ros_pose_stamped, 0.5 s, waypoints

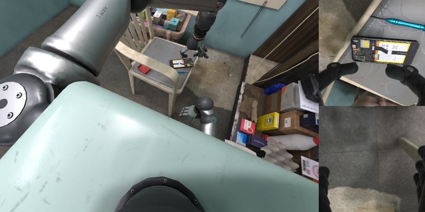R 368 -91 331, 0 0 -100, 0 100 0, 126, tips 0 -75 145, 23 74 147, 0 74 147, -23 74 147. L 662 73 526, 14 6 -99, -52 85 -2, 36, tips 0 28 129, 23 -100 131, 0 -26 131, -23 -103 129. Camera 103 24 1034, 33 15 -93, 42 -91 0
right_pose: {position: {x: 0.3685, y: -0.0913, z: 0.3308}, orientation: {x: -0.001, y: -1.000, z: 0.001, w: 0.001}}
right_gripper: {position: 0.1261}
right_thumb: {thumb_x: 0.0000, thumb_y: -0.0753, thumb_z: 0.1451}
right_index: {index_x: 0.0230, index_y: 0.0736, index_z: 0.1467}
right_middle: {middle_x: 0.0000, middle_y: 0.0736, middle_z: 0.1467}
right_ring: {ring_x: -0.0230, ring_y: 0.0736, ring_z: 0.1467}
left_pose: {position: {x: 0.6619, y: 0.0730, z: 0.5260}, orientation: {x: -0.271, y: 0.960, z: 0.008, w: 0.074}}
left_gripper: {position: 0.0363}
left_thumb: {thumb_x: 0.0000, thumb_y: 0.0278, thumb_z: 0.1288}
left_index: {index_x: 0.0230, index_y: -0.1002, index_z: 0.1314}
left_middle: {middle_x: 0.0000, middle_y: -0.0262, middle_z: 0.1306}
left_ring: {ring_x: -0.0230, ring_y: -0.1027, ring_z: 0.1290}

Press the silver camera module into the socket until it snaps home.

right_pose: {position: {x: 0.3683, y: -0.0915, z: 0.3307}, orientation: {x: 0.000, y: -1.000, z: 0.001, w: 0.000}}
left_pose: {position: {x: 0.6591, y: 0.0737, z: 0.5302}, orientation: {x: -0.271, y: 0.960, z: 0.010, w: 0.071}}
left_gripper: {position: 0.0369}
left_thumb: {thumb_x: 0.0000, thumb_y: 0.0275, thumb_z: 0.1289}
left_index: {index_x: 0.0230, index_y: -0.1032, index_z: 0.1284}
left_middle: {middle_x: 0.0000, middle_y: -0.0265, middle_z: 0.1312}
left_ring: {ring_x: -0.0230, ring_y: -0.1020, ring_z: 0.1294}
